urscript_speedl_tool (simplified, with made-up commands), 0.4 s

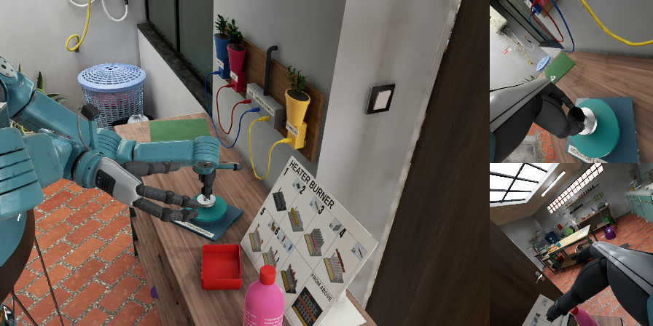R -85 428 586, 90 25 36, 36 3 -93, 96, tips 15 -12 123, 21 106 124, 4 106 125. L -77 770 1039, 0 100 0, 22 0 -98, 15, tips 16 -25 124, 16 -66 125, 6 -45 63. Base. Camera 877, 3 54 84, 100 -5 0

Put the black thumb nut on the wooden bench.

right: speedl(in_tool([0.000, 0.000, 0.000, 0.00, 0.00, 0.00]), a=5)
right: rq_move(0)
right: set_thumb([0.000, 0.000, 0.000])
right: set_index([0.000, 0.000, 0.000])
right: set_middle([0.000, 0.000, 0.000])
left: speedl(in_tool([-0.012, 0.020, -0.035, 0.00, 0.00, 0.09]), a=5)
left: rq_move(255)
left: set_thumb([0.000, 0.000, 0.000])
left: set_index([0.000, 0.000, 0.000])
left: set_middle([0.000, 0.000, 0.000])
set_base([0.000, 0.000, 0.000])
